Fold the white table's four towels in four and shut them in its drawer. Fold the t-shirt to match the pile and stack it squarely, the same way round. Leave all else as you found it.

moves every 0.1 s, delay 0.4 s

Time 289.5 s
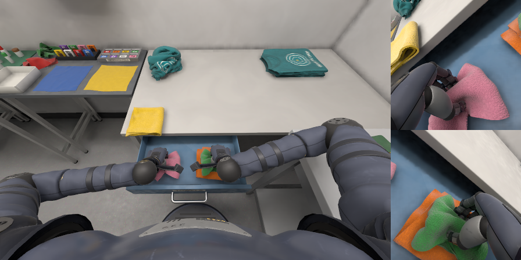C557 R523656310500600501498499600025t515527624i521567625m504567626r487568622l472569609e600585301 L467660308500600500503500400027t515475624i521432625m504432625r488432622l473431609e389602265 E500556

Ri500505500m500505500r500501500 Li500497501m500496501
Lt500501501i500497501r500502500l500502500
Rt500499500r500497500l500498500 Lt501492499i499502500m500501500r500503500l500504500
Rt500509499i500496500m500498500r500496500l500497500 Lt502484497i500507499m500504499
Rt501517497i500492499m500495500 Lt502481495i499510498m500506498
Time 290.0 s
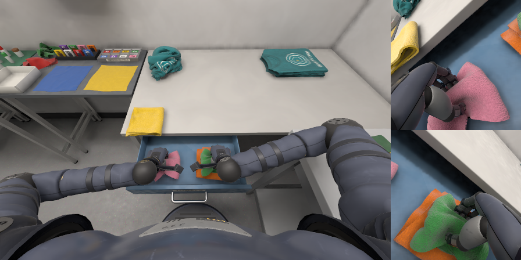C557 R523656310500600500498500600035t515522624i521571625m504572625r487572621l472572609e600585301 L467661308500600500503500400035t514478624i521428625m504428625r487429622l473427609e389602265 E500556

Rt501521495i500490498m500494499 Lt501487497i500507499m500504499r500502500l500501500
Rt501516496i500493499m500496499r500499500 Lt501494499i500504499r500501500
Rt501504499i500498500m500499500r500502500l500503500 Lt501502501i500499500m500499501r500498500l499497500
Rt500493501i500503501m500502501r500504500l500505500 Lt500510502i500496501m500497501r500495500l499494500
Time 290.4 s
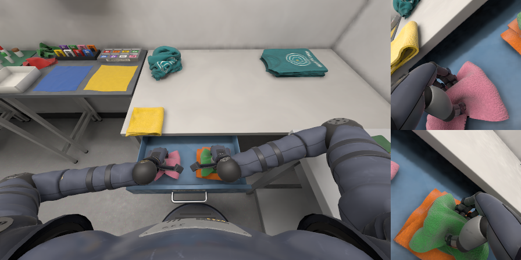C557 R523657310500600500498500600035t515523624i521572625m504573625r487570622l472571609e600585301 L467661308500600500503500400027t515471623i521430625m504428625r487431622l473430609e389602265 E500556

Rt500490502i500504501m500503501r500505500l501506500 Lt500512502i500495501m500496501r500494499l500494500
Rt500490501i500504500m500503500r500504500 Lt500512501i500496500l500496500
Rt500491501r500503500 Lt500510501i500497500m500497501
Rt500492500i500503500m500502500r500501500 Lt500507500m500498500r500499500
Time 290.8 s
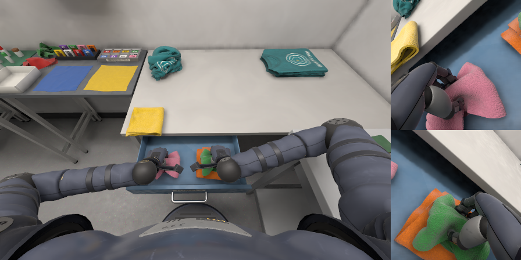C557 R523657310500600500498500600026t515530623i521570625m504571625r487570622l472571609e600585301 L467661308500600500503500400022t515468623i521431625m504430624r487432622l473430609e389602265 E500556

Rt500493500 Lt500505500i500498500
Rt500492500i500505500m500504500r500502500l500503500 Lt500505500i500496500m500496500r500497500l500497500
Rt500493500i500505500 Li500495500
Rt500491500i500508500m500507500r500505500l500505500 Lt500506500i500493500m500493500r500495500l500495500
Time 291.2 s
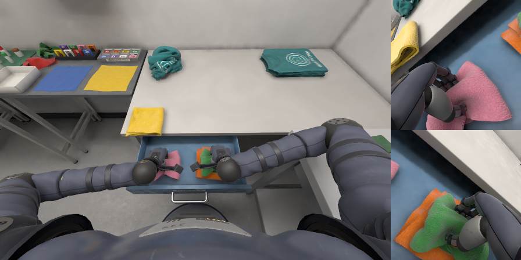C557 R523657310500600500498500600037t515522624i521573625m504574625r487575622l473576609e600585301 L467661308500600500503500400039t515480624i521426625m504426625r487426621l472424609e388602265 E500556

Ri500507500 Li500494500m500494500
Rt500491500i500509500m500508500r500505500l500505500 Lt500507500i500492500m500492500r500495500l500495500
R500502500 L500502500
Rt500492500i501508500m500508500r500505500l500503500 Lt500507500i500493500m500492500r500495500l501497500
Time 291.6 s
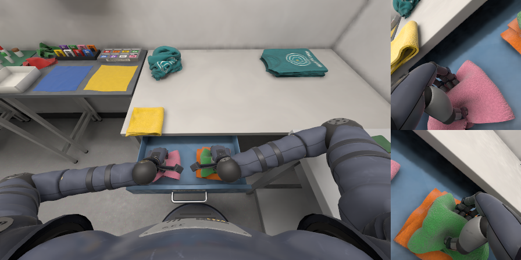C557 R523657310500600500498500600047t515515624i521577625m504577625r487576622l473579609e600585301 L467661308500600500503500400048t515486624i521423625m504423625r487424621l472422609e388602265 E500556

Rl500503500 Lt500505499l500498500
Rt500494500i501507500m500507500r500506500 Lt500506499i500493499m500493499r500495500l501498500
Lm500495500
R500501500t501494500i500506500m500507501r500505500l500505499 Lt500506499i500493499m500493499r500494500l500494499
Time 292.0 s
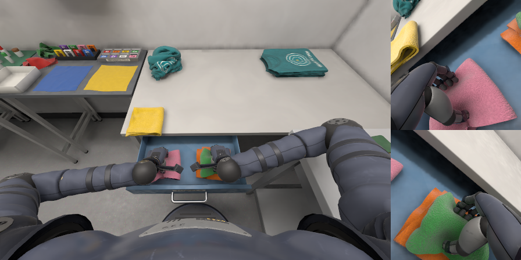C557 R523657310500600500498500600063t515507624i521586625m504585625r487582622l473584609e600585301 L467661308500600500503500400062t515492624i521415625m504415625r487418621l472416609e388602265 E500556

Rt501496500 Lt501505500i500496500m500495500
Rt500495499i499505499m500506500r500505500l500506498 Lt501506500i500494500m500494500r500495500l499493498
Rt500499500i499502500r500501500l500501500
R500501500t500510501i500495501m500498500r500499500l500499501 Lt500503500i500498500
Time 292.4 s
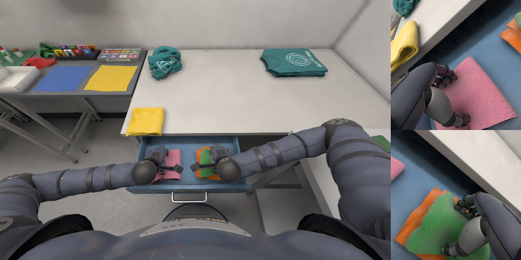C557 R523657310500600500498500600077t515500624i522593625m504592625r487588622l473587609e600585300 L467661308500600500503500400075t515498624i521408625m504408625r487413621l473413609e388602265 E500556

Rt500519501i500489501m500493500 Lt500498501i500501501r500501500l500501501
Rt500524500i500486501m500491500 Lt500489501i500507501m500503501r500503500l500503501
Rm500493500r500498500l500499500 Lt500481501i500511501m500506501
Rt500510499i500492500m500493500r500493500l500496500 Lt500476500i500514501m500507501
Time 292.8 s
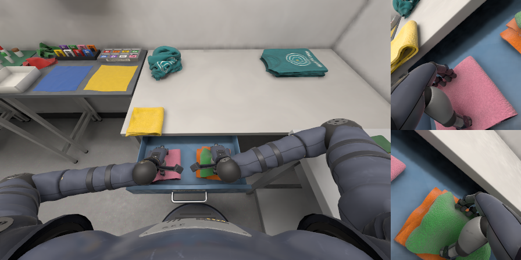C557 R523657310500600500498500600087t515496624i521597625m504598625r487592622l472593608e600585300 L467661308500600500503500400085t516503624i521402625m504403625r487408621l473406607e389602265 E500556

Rt500504499i500494499m500493500r500490500l500493500 Lm500507500r500503500l499500500
Rt500501500i500496500m500496500r500494500l500494500 Lt500492500i500505501m500503500r500501500l499499500
Rt500492501i500504500m500503500r500503500l499504498 Lt500507501i500497500m500499500r500498500l499496499
Rt500484500i500511500m500510500r500512500l499513497 Lt500519500i500491499m500495500r500493500l499493497
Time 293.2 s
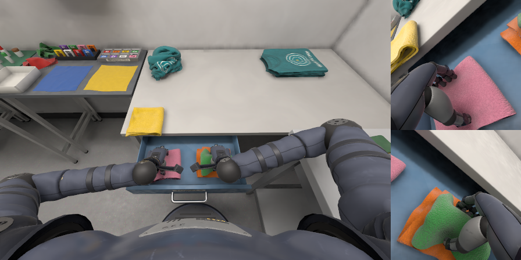C557 R523657310500600500498500600057t515516625i521586626m504590625r487590622l473589609e600585300 L467661308500600500503500400074t515495625i521407626m504405625r487409621l473410609e389602265 E500556

Rt500483500i500513500m500511500r500513500l499515496 Lt500521499i500490499m500494500r500493500l500493497
Rt500485499i500511499m500508500l500509497 Lt500518498i500491499m500495500
Rt500490499m500505500 Lt500513498i500493499m500496500
Rt500497500i500501500m500503500
